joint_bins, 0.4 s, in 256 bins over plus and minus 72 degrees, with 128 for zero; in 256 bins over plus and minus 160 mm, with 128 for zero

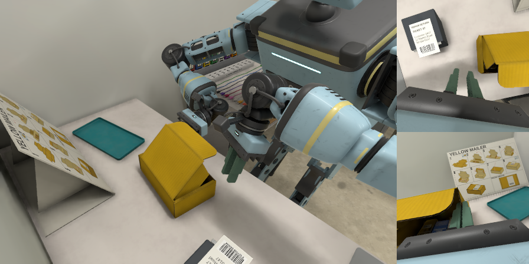R joints 93 41 -109 128 -32 -90 103, 510 -144 909, 99 6 -8, 6 -100 2, 2. L joints 114 36 -82 119 72 -95 66, 481 126 964, 32 2 -95, -25 -96 -10, 20. Torso joints 406. Base. Camera 765 407 1380, -45 -66 -60, -84 55 3

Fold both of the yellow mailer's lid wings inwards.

128 128 128 128 128 128 128 0 134 127 130 122 128 142 78 180 128 128 128 128
